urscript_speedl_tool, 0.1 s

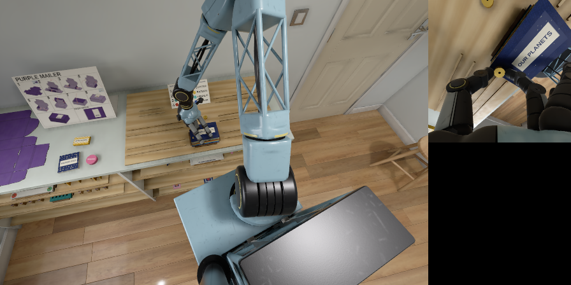R -127 847 571, 0 100 0, 71 0 -71, 22, tips 0 -24 176, 30 124 157, 0 21 179, -30 124 157. Camera 939, 0 87 49, 100 0 0

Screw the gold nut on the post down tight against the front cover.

speedl(in_tool([0.000, 0.000, 0.000, -0.03, -0.03, 0.83]), a=5)
rq_move(244)
set_thumb([0.000, 0.000, 0.000])
set_index([0.000, -0.038, 0.028])
set_middle([0.000, -0.025, -0.006])
set_ring([0.000, -0.030, 0.025])
